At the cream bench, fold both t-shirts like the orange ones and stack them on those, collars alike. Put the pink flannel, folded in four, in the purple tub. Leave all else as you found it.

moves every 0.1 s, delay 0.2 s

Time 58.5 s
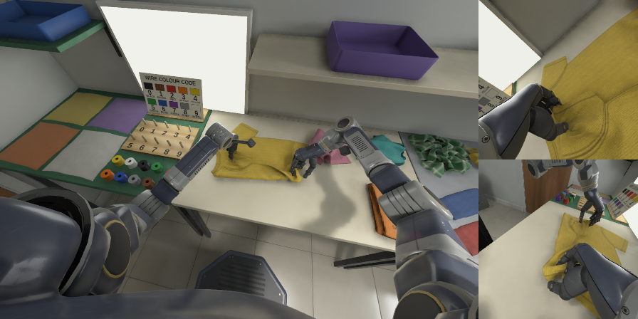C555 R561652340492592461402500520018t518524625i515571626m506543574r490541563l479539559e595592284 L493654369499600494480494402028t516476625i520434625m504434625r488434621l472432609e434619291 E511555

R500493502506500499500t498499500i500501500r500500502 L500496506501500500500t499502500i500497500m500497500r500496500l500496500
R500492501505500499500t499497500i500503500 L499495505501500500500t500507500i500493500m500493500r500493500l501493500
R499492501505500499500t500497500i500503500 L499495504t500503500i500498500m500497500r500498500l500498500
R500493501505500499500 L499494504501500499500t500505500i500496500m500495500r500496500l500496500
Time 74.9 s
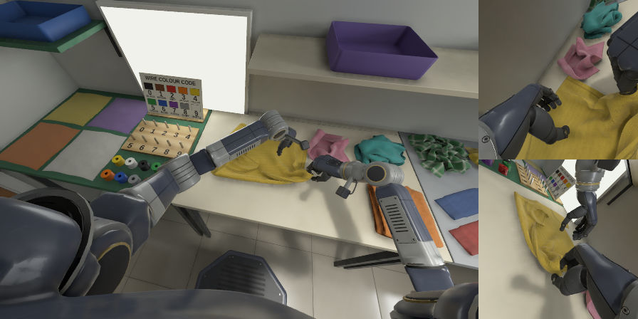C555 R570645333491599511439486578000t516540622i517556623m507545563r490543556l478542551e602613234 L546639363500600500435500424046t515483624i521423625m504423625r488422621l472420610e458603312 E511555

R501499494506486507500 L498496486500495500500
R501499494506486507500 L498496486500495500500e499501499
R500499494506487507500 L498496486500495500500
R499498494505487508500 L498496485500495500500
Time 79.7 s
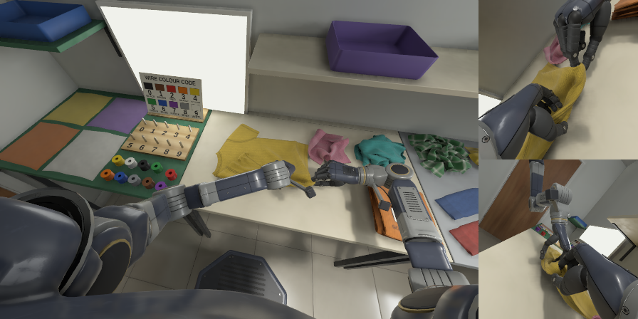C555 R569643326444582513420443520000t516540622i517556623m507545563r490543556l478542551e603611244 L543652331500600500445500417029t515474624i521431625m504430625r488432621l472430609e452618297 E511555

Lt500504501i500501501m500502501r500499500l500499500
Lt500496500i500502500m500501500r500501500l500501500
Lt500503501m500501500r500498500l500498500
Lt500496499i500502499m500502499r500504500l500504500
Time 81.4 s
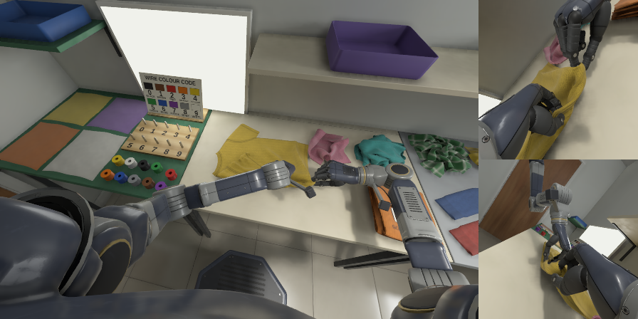C555 R569643326444582513420443520000t516540622i517556623m507545563r490543556l478542551e603611244 L543652331500600500445500417002t516458621i521442624m504440624r488441622l472439609e452618297 E511555

Lt501490496i499507498r500502500l500502500
hold
Lr500501500
Lt501489496i500508498m500504499r500501500l500501500
hold
Lt501488495i500508497r500501500l500501500
Lt501487495m500504499r500502500l500502500
Li500508497
hold
Lm501505498
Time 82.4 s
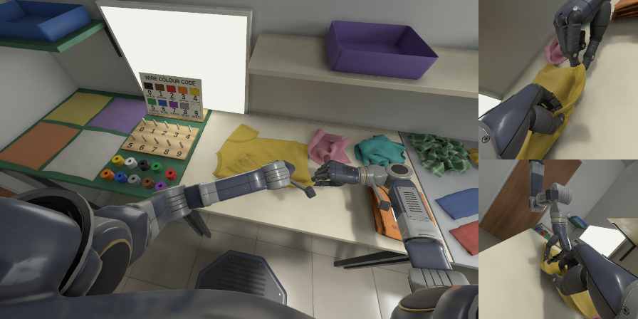C555 R569643326444582513420443520000t516540622i517556623m507545563r490543556l478542551e603611244 L543652331500600500445500417000t516457622i521442625m504443625r488446622l472445609e452618297 E511555

Li499509497
hold
L499499499
Rt499502499i500497499m500500502r500499502l500499501 L500495499500497500500
R499498499t499493502i499504501m499500504r500499503l501499502 L500491499500494500500
Rt499487502i499510502m499499509r500498508l501498507 L500490499500494500500t501487495
R500498499500500499500t499488502i499510502r500498507 L500491498500494500500
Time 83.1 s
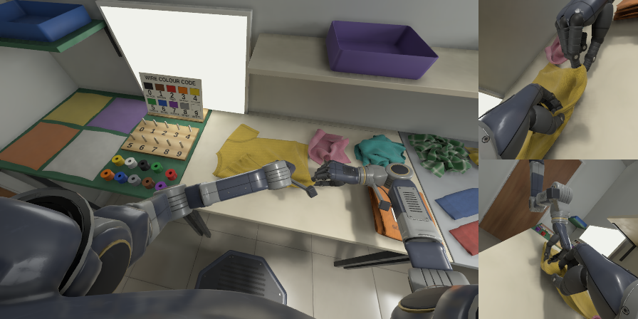C555 R569643326444582513420443520000t516540622i516556623m507544564r490542557l478541552e603611244 L543651331500600500447500415000t516458622i521442625m504443625r488447622l472445609e452618297 E511555

R501498499500501499500t499485501i499513501 L500491498500493499500
R503498499500502499500t500495500i500504500m500500502r500500502l500500502 L500490498500492499500i500510497r500501500
R505498498500503498500t500490500i500509500m500500502r500500502 L500491498500493500500
R506498497499504497500t500498500i500502500m500500502 L500492497500494501500m500505498l500501500
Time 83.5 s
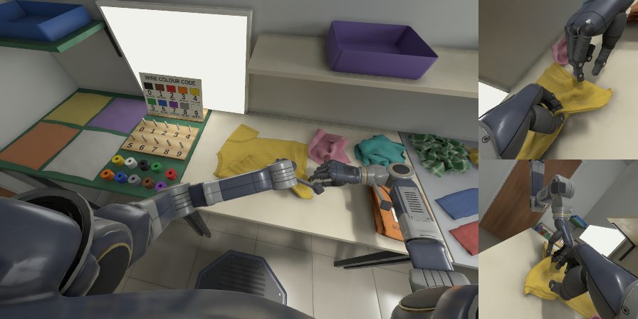C555 R570642326445582514420443520017t515524624i515570626m506544572r490540565l479540558e603611244 L543647330500600500456500410000t516457622i521442625m504443625r488447622l472445609e455617298 E511555

R506497497499505497500t500492500i499507500 L500494498500495500500t501486494
R506497497499505497500t500497500i499503500 L500496499500497500500
R505497497499504497500t500495500i500505500 L499497499500498500500
R505497498499504497500 L499497499500498500500
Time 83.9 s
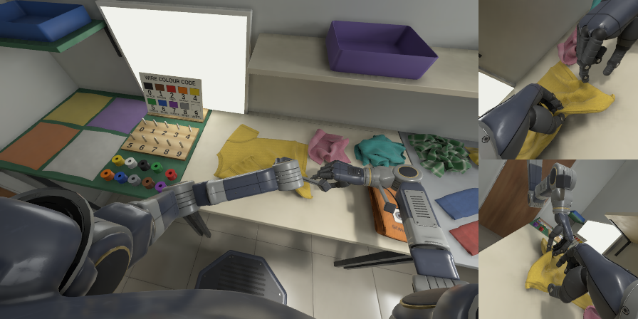C555 R573642325449585516419447526026t515518624i515575626m506543574r490540566l478540559e603611240 L544644330500600500464500407000t516458622i521443625m504443625r488448622l472446609e458616299 E511555

R505497498499505497500 L499497499500498500500
R505497497499505497500t500498500i500501500 L499498499500498500500
R505497496499505497500e502498491 L500498499500498500500
R505497497499505497500i500501500 L500498499501498500500
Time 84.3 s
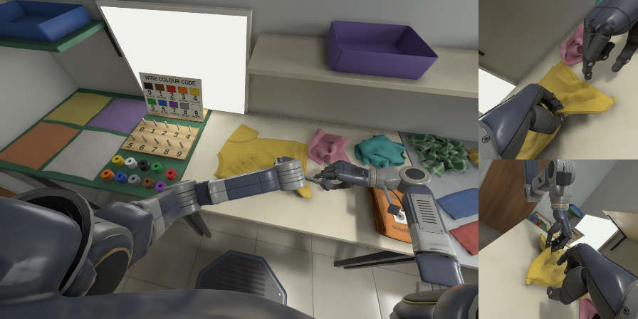C555 R576641324454587518419451533031t515515624i515579626m506544574r490540566l478540559e603611237 L544643330500600500467500406000t516458622i521443625m504443625r488448622l472446609e459615299 E511555

R506496497499506496500 L499498499
R506496497498506496500 L499498498500499500500
R505496497498506497500
R506496496498506496500 L499498499500499500500
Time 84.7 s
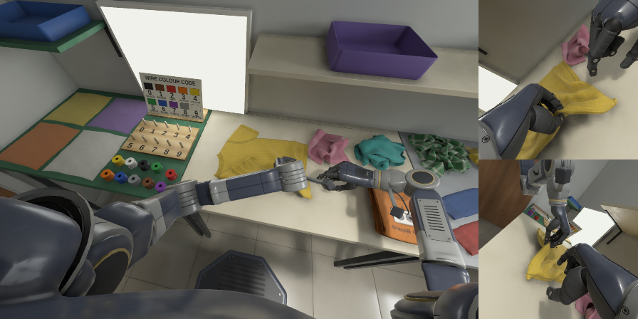C555 R579640323461590520420456540033t515514624i515580626m506544574r490540566l478540559e603611233 L544643330500600501469500405000t516458622i521443625m504443625r488448622l472446609e460615299 E511555

R506496496498506496500
R506496497498507496500 L499499499500499500500
R505496497498507496500
R505495497498507497500
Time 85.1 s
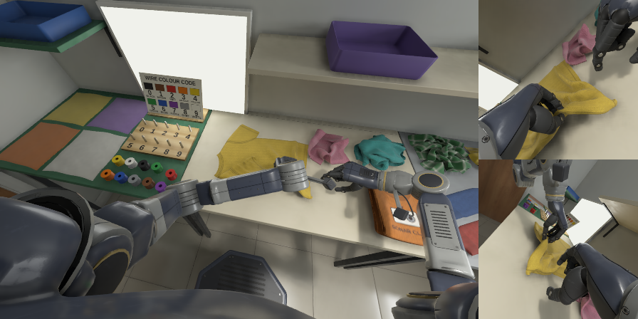C555 R583639322467592520422462549033t515514624i515580626m506544574r490540566l478540559e603611229 L544642329499600500471500404000t516458622i521443625m504443625r488448622l472446609e461615300 E511555

R503496498499504498500
hold
hold
R497500497500502501500
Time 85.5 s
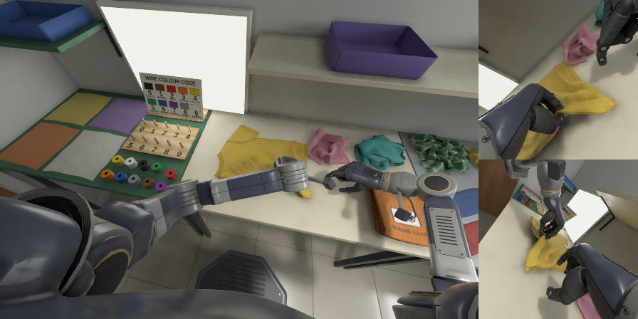C555 R585637322473594521425466556033t515514624i515580626m506544574r490540566l478540559e603611226 L544642329499600500471500404000t516458622i521443625m504443625r488448622l472446609e461615300 E511555

R495501494501504502500t500502500i500499500
R492502492502506502500t500501500 L499499499
R490502491503508503500e479513483
R488503490504510504500t500505500i500495500m500500499r500500499e470516480
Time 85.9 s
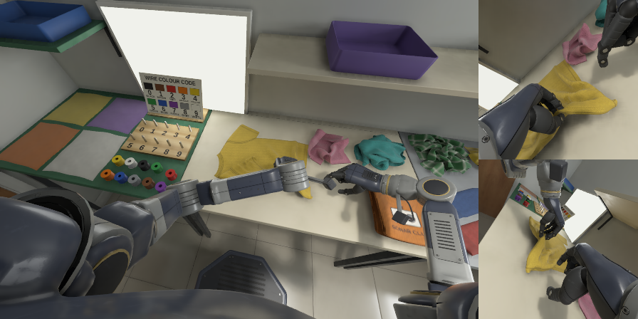C555 R584638320472593523428464559032t515514624i515579626m506544574r490540566l478540559e601613224 L544642329499600500471500404000t516458622i521443625m504443625r488448622l472446609e461615300 E511555

R487505489505512504500t500502500i500498500m501500500r500500499
R488504491504510504500t500506499i500494499m500500499e455521489
R491501495503507502500t500499500i500501500m500500501r500500501e455520504
R494499499504505501500i500501500r500500501e441523525
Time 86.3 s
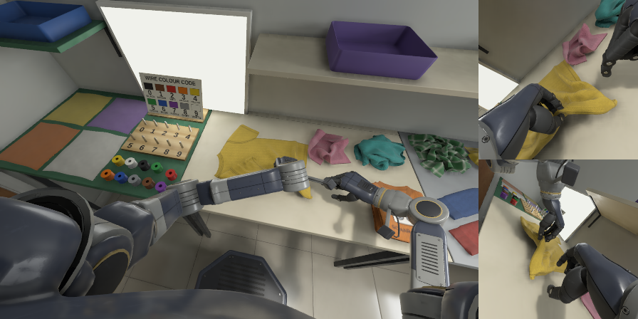C555 R579640317471590533440456567027t515517624i515576626m507544574r490540566l478540559e587620216 L544642330499600500471500404000t516458622i521443625m504443625r488448622l472446609e461615300 E511555

R494502496503506502500t500498500e422522541
R489507491502509503500e413511547
R486509490503511503500t500501500i500499500e417498545
R486508492504513503500e429487538 L499499499500500499500
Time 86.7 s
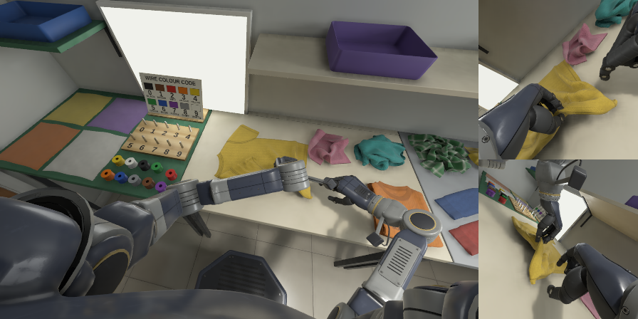C555 R576641315472587541449450570028t515517624i515576625m506543575r490540566l478540559e559630225 L544642330499600500471500404000t516458622i521443625m504443625r488448622l472446609e461615300 E511555

R486509493505513503500e441482526
R485511493505514503500e449479516
R486513493505514503500e455478508
R486513494505513502500e462478502
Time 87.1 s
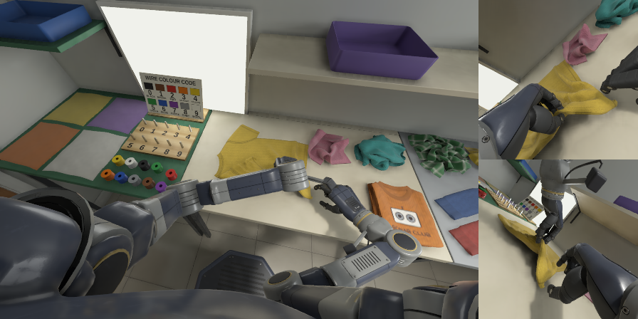C555 R571644313477582553466443574027t515518624i515576625m506543575r490540566l478540559e527625242 L544642330500600500471500404000t516458622i521443625m504443625r488448622l472446609e461615300 E511555

R487512497505513501500e468480498
R488511500503511500500t500504500i500495500m500500499r500500499e474483496
R490509503501509500500t500501500i500499500r500500499e481485496
R493507508500507500500r500500499e489491493
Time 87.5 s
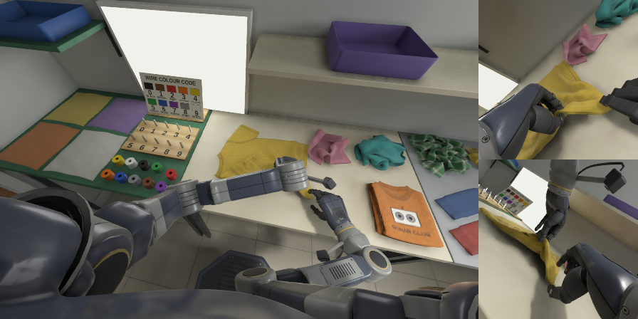C555 R565650312486577563483436575026t515518624i515575625m506543575r490540566l478540559e510616244 L544642330500600500471500404000t516458622i521443625m504443625r488448622l472446609e461615300 E511555

R496505513500505500500r500500501e495498489
R497503513500503500500t500499500m500500501r500500501e500501489
R498502510e502502491
R499501506500501500500e501502495
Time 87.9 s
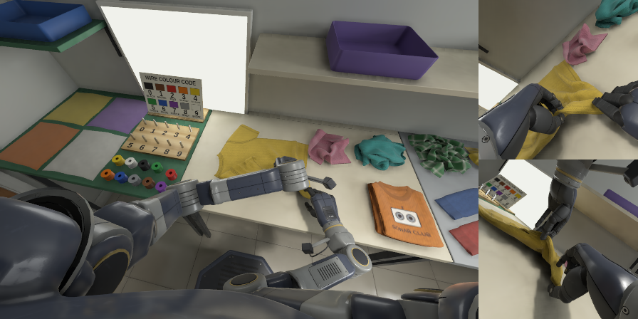C555 R563653316492577564491436576025t515519624i515574625m506544574r490540566l478540559e504612241 L544642330500600500471500404000t516458622i521443625m504443625r488448622l472446609e461615300 E511555

Rt500498501
Rt500497501
hold
hold
Rt500496500
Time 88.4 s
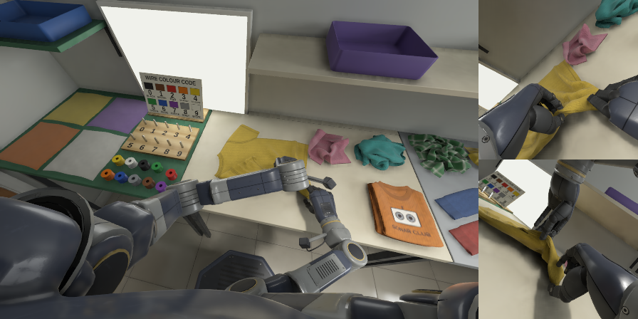C555 R563653319493577564492436576024t515520624i515575625m506543575r490540566l478540559e504612239 L544642330500600500471500404000t516458622i521443625m504443625r488448622l472446609e461615300 E511555

Rt500499500i500499500
R499501500t500502500i500497500m500500499r500500499
R499502500t500508499i500492499m500500497r500500498l501500499
Rt501512498i501488498r500500497l501500497
R500500500t501513497i501487497m500500497r500500497
R500499500t499496501i499503501m500500499r500500499l500499500
Rt499493502i499506502m500500503r500500503l500499503
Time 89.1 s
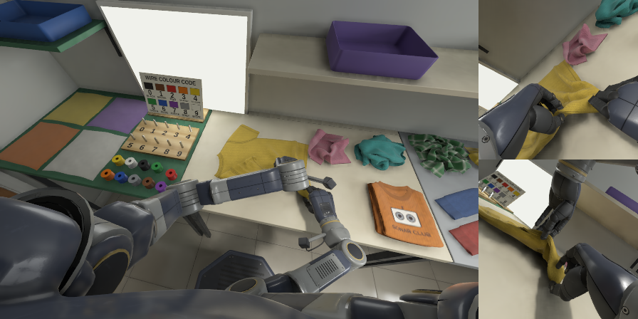C555 R563654319493577564492436576013t515527623i516567625m506543572r490540565l479540558e504612238 L544642330500600500471500404000t516458622i521443625m504443625r488448622l472446609e461615300 E511555

R500499500t500498501i500501501m500500503r500500502l500500502
Rt500502500i500497500m500500503r500500502l500500502
R499500500t500504499i500496499m500500501
R499500500t499499501i499501501
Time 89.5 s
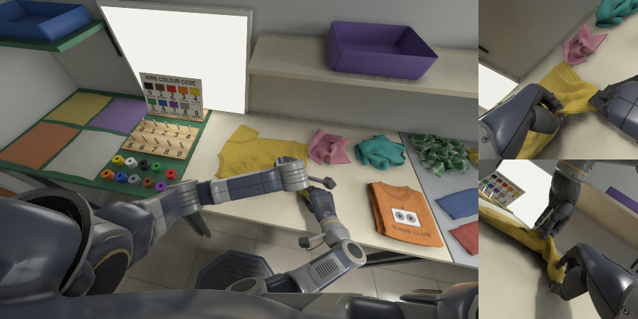C555 R563653319493577564492436576014t515526624i515568625m506543573r490540565l479539559e505612239 L544642330500600500471500404000t516458622i521443625m504443625r488448622l472446609e461615300 E511555

Rt500501500i500498500
Rt501507499i501493498m500500498r500501498l500501498
Rt500500501i500499500m500501500r500501500l501500500
Rt500499501
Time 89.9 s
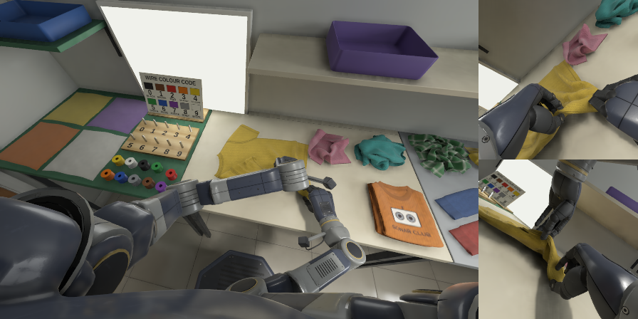C555 R563654319493577564492436576011t515529624i515565626m507543574r490540566l479539560e505612239 L544642330500600500471500404000t516458622i521443625m504443625r488448622l472446609e461615300 E511555

R500499500t500502500i500498500
Rt501511497i501489497m500500497r500500497l500500498
R500500501t500501500i499500500m500499500r500499500l500500499
Rt499500500i500502501l500500501
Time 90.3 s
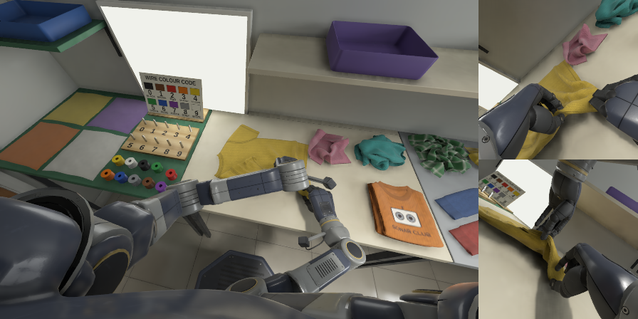C555 R563653319493577564492436576008t515531624i516563625m507544574r490541566l479539560e505613239 L544642330500600500471500404000t516458622i521443625m504443625r488448622l472446609e461615300 E511555

Rt500503500i500499500m499500500r499500500l500501500
Rt501511497i502490497m500500497r500500497l500500498 Lm500506498
Rt501512496i502488496
Rt501509497m500500497r500500497l501500497 Li499510496
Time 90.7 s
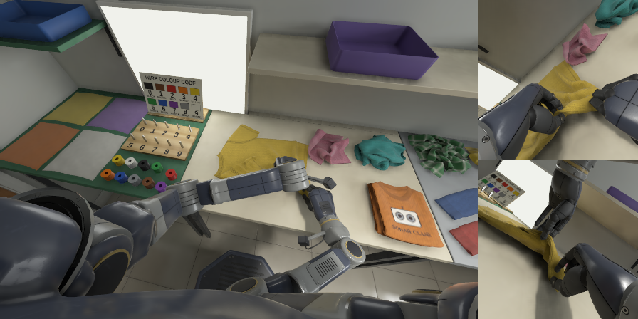C555 R563654320493577564492436576001t515535624i516559625m506543573r490540565l479539559e505613239 L544642330500600500471500404000t516458622i521443625m504443625r488448622l472446609e461615300 E511555

Rm500500497r500500497 Lr500501500
R499499500t499493503i498507503m500500499r500500499l501500500 Lt501485494
Rt500495502i499505502m500500505r500500504l500500504
Rt500502500i500498500m500500504r500501503l500500503
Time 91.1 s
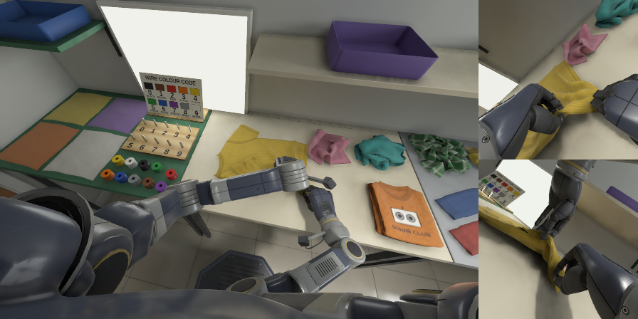C555 R563654320493577564492436576000t516542622i517553623m506544569r490540561l479539556e505613239 L544642330500600500471500404000t516458623i521443625m504444625r488448622l472446609e461615300 E511555

Rt500499500i500501500m500500504r500500504l500500503
Rt500504499i500496499m500500501r500500501l500500501
Rt500508498i501493498m500500497r500500498l500500498
Rt501511496i502489496
